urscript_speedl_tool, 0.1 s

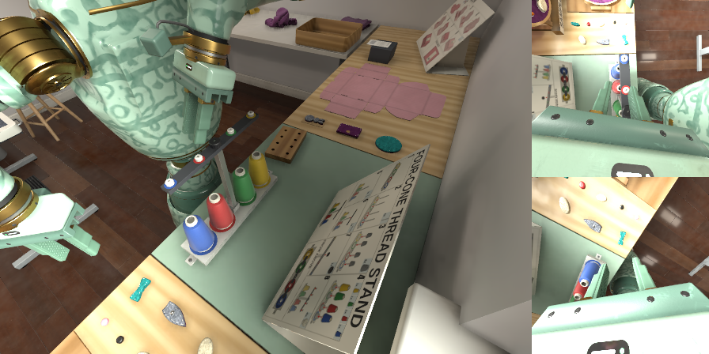R -342 362 171, 2 100 1, -99 2 -14, 42. L -143 257 340, -34 89 -30, -65 1 76, 30. Base. Camera 604, -4 75 66, 100 6 0

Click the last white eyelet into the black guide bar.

halt
